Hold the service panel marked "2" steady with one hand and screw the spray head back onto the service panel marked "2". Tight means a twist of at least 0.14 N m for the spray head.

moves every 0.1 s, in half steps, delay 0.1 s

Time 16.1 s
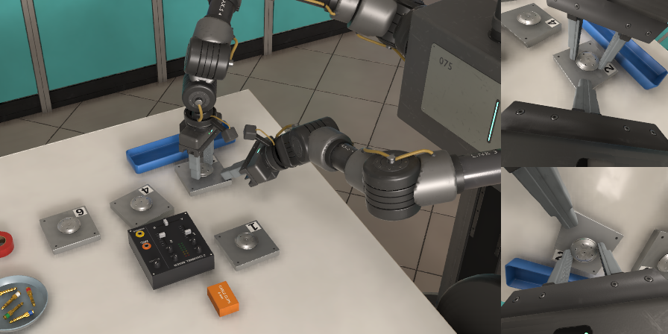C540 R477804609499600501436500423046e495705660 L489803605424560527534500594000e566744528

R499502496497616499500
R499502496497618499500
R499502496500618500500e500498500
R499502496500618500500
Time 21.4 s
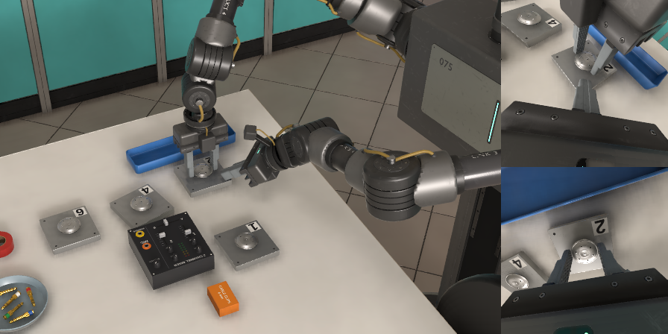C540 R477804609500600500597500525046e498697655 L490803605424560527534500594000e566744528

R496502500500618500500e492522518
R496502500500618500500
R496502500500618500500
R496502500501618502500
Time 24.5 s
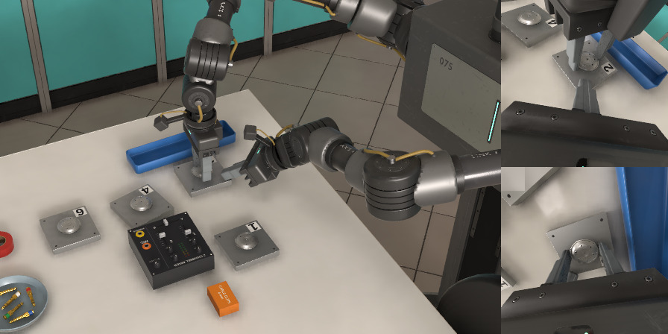C540 R477804609500600500464500593056e495706660 L490803605424560527534500594000e566744528

R496502500499474498500
R496502500499430498500
R496502500500398500500
R498502501500384500500e504488492
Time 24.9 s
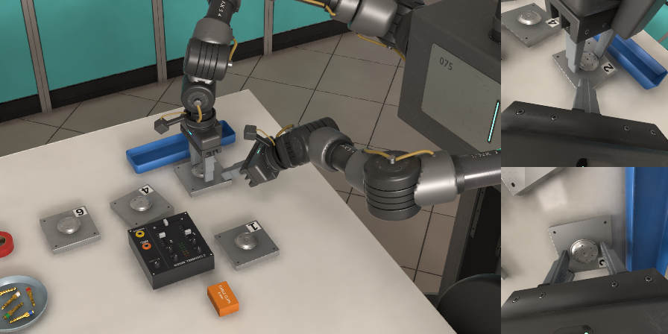C540 R477804609500600500437500578056e495704659 L490803605424560527534500594000e566744528

R498502501500384500500
R497502499500384500500
R497502499500384500500
R497504499500380500500
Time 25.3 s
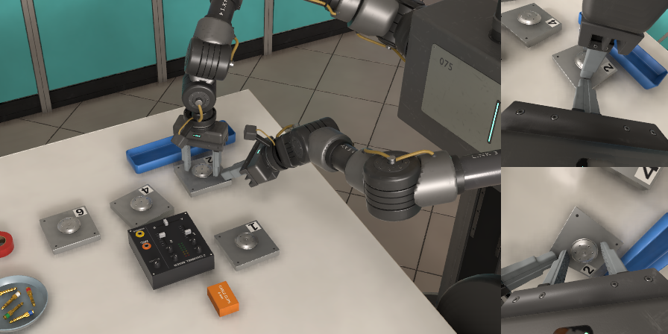C540 R477804609500600500401500517056e496702658 L490803605424560527534500594000e566744528

R496502501500382500500e504488492
R496502501502384499500
R496502501500384500500
R497502499500382500500
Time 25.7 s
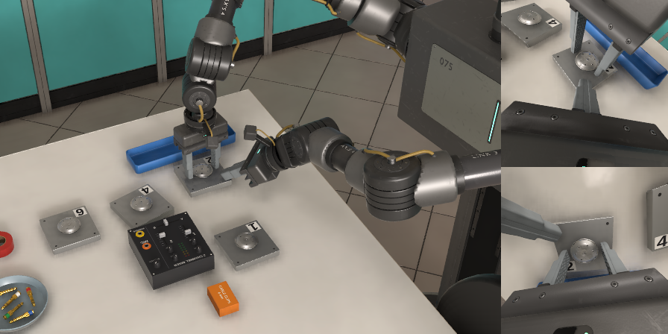C540 R477804609500600500428500430056e497698655 L490803605424560527534500594000e566744528

R497502499500382500500
R498502501500384500500e504490492
R498502501500382500500e501500502
R498502501500382500500
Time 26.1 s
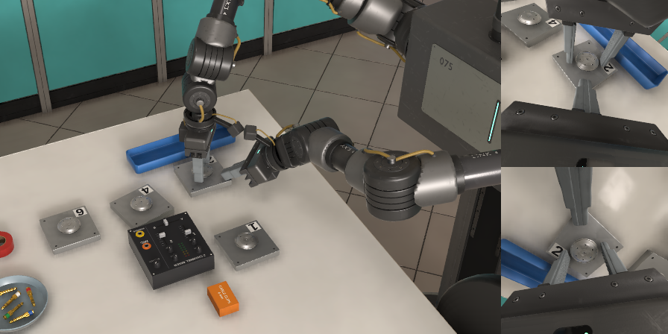C540 R477804609500600500503500400056e498695653 L490803605424560527534500594000e566744528

R496502501500382500500e499504503
R497502499500384500500
R497504499502382499500e497506503
R496502500502384499500
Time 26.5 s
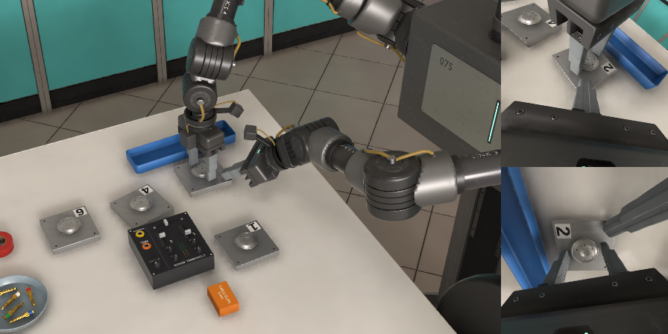C540 R477804609500600500570500428056e498695653 L490803605424560527534500594000e566744528

R496502501500384500500e501498497
R496502501500384500500e500502504
R498502501499382498500
R497502499499382498500e499504503
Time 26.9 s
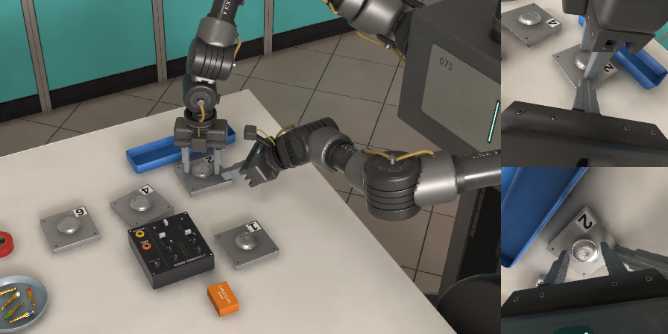C540 R477804609500600500599500513056e498695653 L490803605424560527534500594000e566744528

R497502499500408500500e498506505
R498504501500452500500
R496502501500486500500
hold
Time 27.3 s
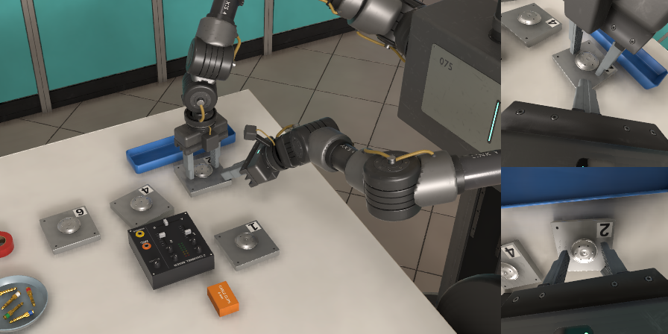C540 R477804609500600500579500561056e498696654 L490803605424560527534500594000e566744528

R497502499500500500486
hold
hold
hold
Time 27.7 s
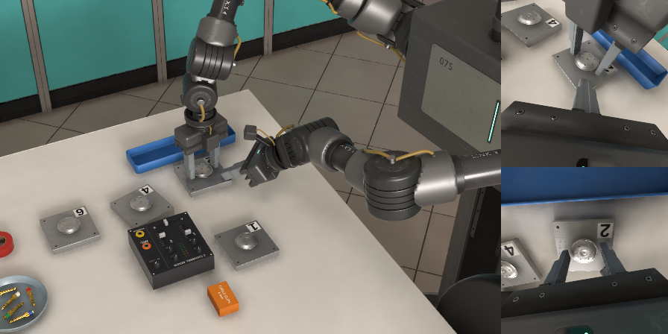C540 R477804609499600500579501562047e498696654 L490803605424560527534500594000e566744528

hold
R496502501502500499494
R496502501502526499500
R496504501500570500500
R498504501499604498500
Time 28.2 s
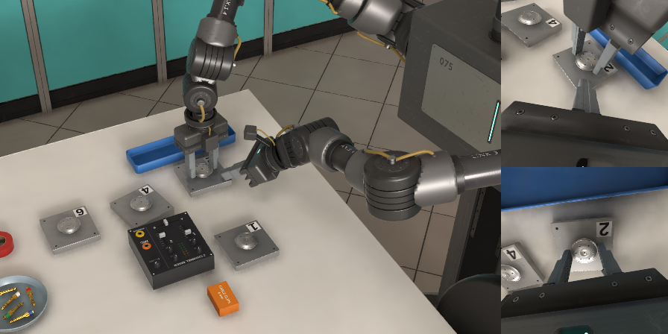C540 R477804609499600500586500551046e498696654 L490803605424560527534500594000e566744528

R498504501499616498500e493522515
R498504501500616500500
R498504501500618500500
R496504501499618498500e493520511
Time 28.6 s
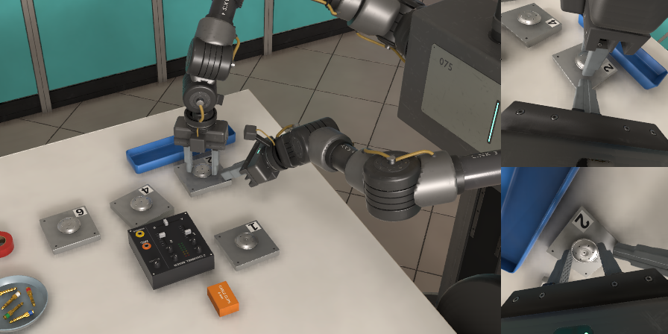C540 R477804609500600500593500464046e497700657 L490803605424560527534500594000e566744528

R498504501500618500500
R498504501500618500500e493522511
R496504501500618500500
R496504501499618498500
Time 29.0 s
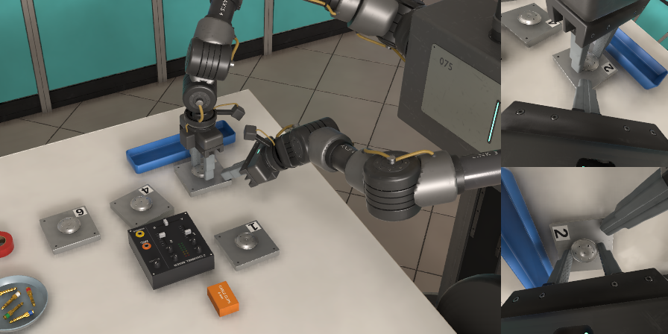C540 R477804609500600500536500407046e495704659 L490803605424560527534500594000e566744528

R497504499499618498500
R497504499500616500500
R496504500500618500500
R496504501500618500500e499504503
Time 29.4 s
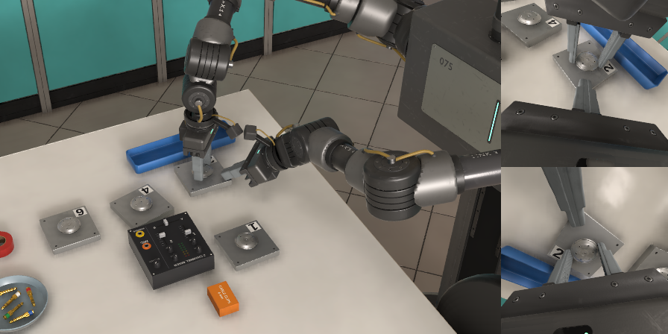C540 R477804609500600500454500411046e495706660 L490803605424560527534500594000e566744528

R496504501500618500500e502492499
R496504501500616500500
R496504500500618500500
R496504500500618500500e501498502
